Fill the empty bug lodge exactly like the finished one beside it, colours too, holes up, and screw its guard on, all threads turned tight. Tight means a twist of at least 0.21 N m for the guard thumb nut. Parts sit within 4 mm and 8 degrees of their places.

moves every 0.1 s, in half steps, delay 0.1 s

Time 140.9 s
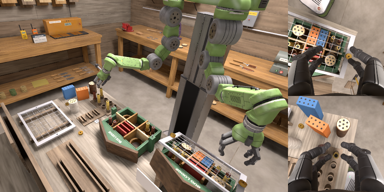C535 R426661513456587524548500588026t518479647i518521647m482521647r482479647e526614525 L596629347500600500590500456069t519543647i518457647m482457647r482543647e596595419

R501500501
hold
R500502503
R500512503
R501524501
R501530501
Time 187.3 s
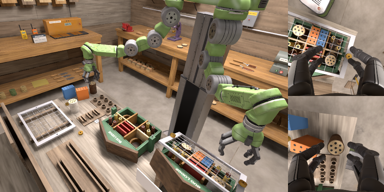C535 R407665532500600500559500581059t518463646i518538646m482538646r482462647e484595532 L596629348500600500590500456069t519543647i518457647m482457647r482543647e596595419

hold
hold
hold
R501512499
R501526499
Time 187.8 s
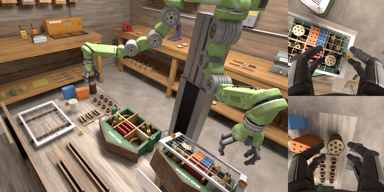C535 R407665532500600500559500581059t518463646i518538646m482538646r482462647e485595532 L596629348500600500590500456069t519543647i518457647m482457647r482543647e596595419

R504532499
R504530499500502500500
R503518500
hold
hold
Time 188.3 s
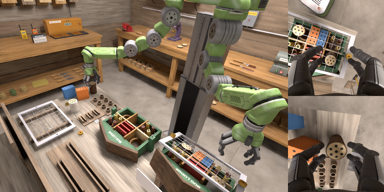C535 R408672531500600500560500580059t518463646i518538646m482538646r482462647e484595532 L596629348500600500590500456069t519543647i518457647m482457647r482543647e596595419

Rt500502500i500497500m500497500r500503500
Rt500508500i500492500m500492500r500508500
Rt500511500i500488500m500488500r500512500
Rt500502500i500496500m500496500r500504500
Rt500507499i500488498m500488498r500512498
Rt500513496i500480494m500481494r500520494
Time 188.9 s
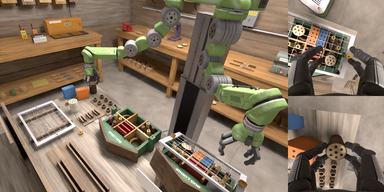C535 R408672532500600500560500580044t518470646i518530646m482529646r482471647e484596532 L596629348500600500590500456069t519543647i518457647m482457647r482543647e596595419

Rt500518495i500475492m500476492r500525491
Rt500516495
hold
Rr500522492
hold
R503494500
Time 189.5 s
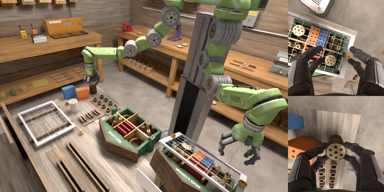C535 R408672532500600500560500580039t519473646i518527646m482526645r482474646e484596532 L596629348500600500590500456069t519543647i518457647m482457647r482543647e596595419

R503484500
R501470501
R501448501
R503426500
R503406500
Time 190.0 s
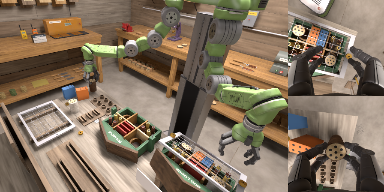C535 R408664532500600500560500580039t519473646i518527646m482526645r482474646e485595532 L596629348500600500590500456069t519543647i518457647m482457647r482543647e596595419

R501396499500502500500
R510394490
R522400477499502499500
R544430454500504497500
R563462433
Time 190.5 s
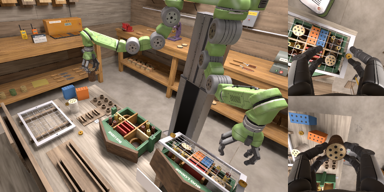C535 R411639528499600499561501579039t519473646i518527646m482526645r482474646e487590531 L596629348500600500590500456069t519543647i518457647m482457647r482543647e596595419

R575486422501502499500
R577494418499502499500
R575498419499504499500
R575500419
R575500419500502497500
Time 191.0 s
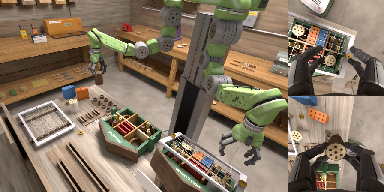C535 R430636507499600500563501577039t519473646i518527646m482526645r482474646e501594524 L596629347500600500590500456069t519543647i518457647m482457647r482543647e596595419

R575500419500504497500
R575500419
R575500422499502499500
R577500421499502499500
R577500421499504499500
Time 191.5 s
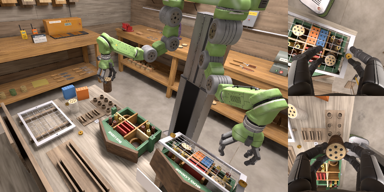C535 R449636486499600500565500576039t519473646i518527646m482526645r482474646e514598518 L596629347500600500590500456069t519543647i518457647m482457647r482543647e596595419

R574498421
R572498422499502499500
R575500422499504499500
R574500424
R574500424499502499500
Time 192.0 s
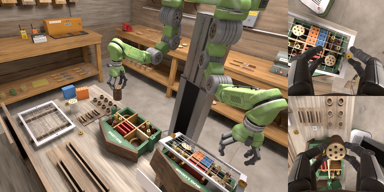C535 R469636464499600500568500574039t519473646i518527646m482526645r482474646e522600513 L596629347500600500590500456069t519543647i518457647m482457647r482543647e596595419

R571506426499502499500
R556532440499502499500
R538560459
R521578481
R507580496
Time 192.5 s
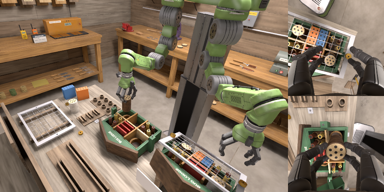C535 R484645448500600501569500573039t519473646i518527646m482526645r482474646e526605507 L597629347500600500590500456069t519543647i518457647m482457647r482543647e596595419

R501562504
R500540506
R498518504
hold
hold
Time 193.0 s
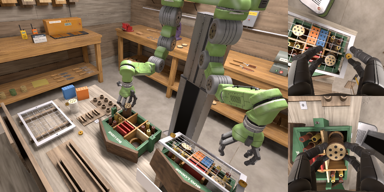C535 R484657448500600500569500573039t519473646i518527646m482526645r482474646e528612509 L596629347500600500590500456069t519543647i518457647m482457647r482543647e596595419

hold
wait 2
R501498504i501476492m501479493r501522493
R500498506
hold
hold
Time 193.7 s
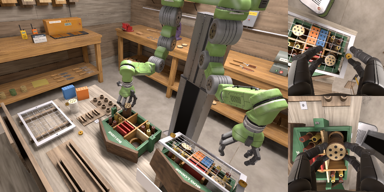C535 R484657448500600500569500573039t519473646i518527646m482526645r482474646e528613509 L596629347500600500590500456069t519543647i518457647m482457647r482543647e596595419

hold
R501510504499502501500
R500520506
R500524506500502500500
R500522503500502500500
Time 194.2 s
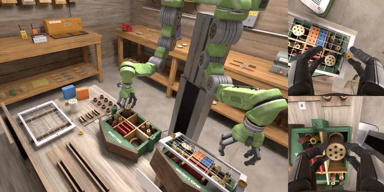C535 R484660448500600499569501572039t519473646i518527646m482526645r482474646e528614510 L596629347500600500590500456069t519543647i518457647m482457647r482543647e596595419

R501530504
R503534503t499515495i501476492m501479493r501522493
R500530503i501476492m501479493r501522493
R500524503i501476492m501479493r501522493
Ri501476492m501479493r501522493
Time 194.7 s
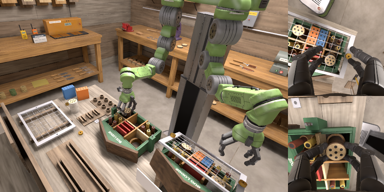C535 R484668448500600500570500572039t519473646i518527646m482526645r482474646e529615511 L596629347500600500590500456069t519543647i518457647m482457647r482543647e596595419

Ri501476492m501479493r501522493
Ri501476492m501479493r501522493
Ri501476492m501479493r501522493
Ri501476492m501479493r501522493
Ri501476492m501479493r501522493
R500500503t500512496i501482494m501484495r501516495
Rt500504499i500494499m500494499r500506499
Rt500499500i500501500m500501500r500499500
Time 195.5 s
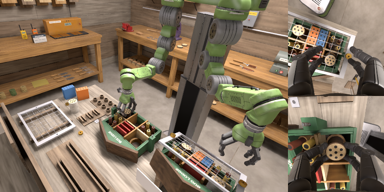C535 R484670448500600500570500572039t519472646i518527646m482526645r482473646e529616511 L596629347500600500590500456069t519543647i518457647m482457647r482543647e596595419

Rt500499500i500501500m500501500r500499500
Rt500499500i500501500m500502500r500499500
Rt500498500i500502500m500502500r500498500
Rt500497500i500503500m500503500r500497500
hold
Ri500502500m500502500r500497500
Rt500499500i500502500m500502500
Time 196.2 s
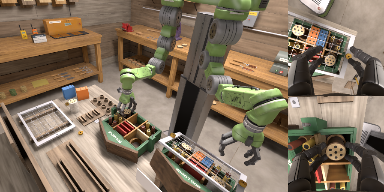C535 R484670448500600500570500572049t519468646i518532646m482532646r482468646e529616511 L596629347500600500590500456069t519543647i518457647m482457647r482543647e596595419

hold
Rt500499501m500502501
Rr500499501
R501490501
R501480501r500499500
R500462503
R501446504
R500436503
